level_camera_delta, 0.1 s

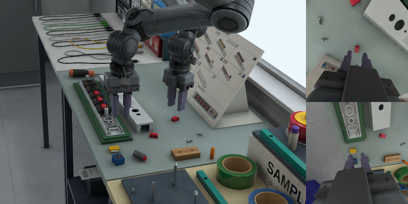R -62 666 1273, 0 100 0, 94 0 34, 25. L 115 724 1455, 0 100 1, -72 -1 70, 34. Base. Camera 786, 2 44 90, 100 -5 0

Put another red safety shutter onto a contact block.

L500504500 B500500500
